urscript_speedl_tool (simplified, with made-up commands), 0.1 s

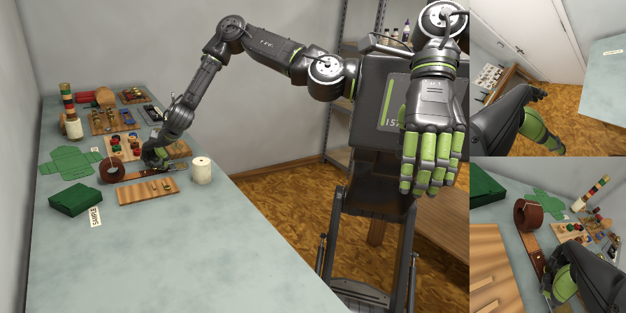R -251 532 953, 0 100 0, -88 0 47, 6, tips 18 32 106, 18 61 107, 7 44 73, -10 41 64, -21 39 58. L 270 251 459, 0 100 0, 32 0 95, 96, tips 15 12 123, 21 -106 124, 4 -106 125, -13 -107 122, -28 -104 102. Base. Camera 1400, 0 45 89, 100 -1 0

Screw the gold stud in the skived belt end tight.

right: speedl(in_tool([0.000, 0.000, 0.000, 0.02, 0.01, 2.20]), a=5)
right: rq_move(247)
right: set_thumb([0.000, 0.000, 0.000])
right: set_index([0.000, 0.000, 0.000])
right: set_middle([0.000, 0.000, 0.000])
right: set_ring([0.000, 0.000, 0.000])
right: set_little([0.000, 0.000, 0.000])
left: speedl(in_tool([0.003, -0.007, 0.003, 0.00, 0.00, 0.00]), a=5)
left: rq_move(0)
left: set_thumb([0.000, 0.000, 0.000])
left: set_index([0.000, 0.000, 0.000])
left: set_middle([0.000, 0.000, 0.000])
left: set_ring([0.000, 0.000, 0.000])
left: set_little([0.000, 0.000, 0.000])
set_base([0.000, 0.000, 0.00])
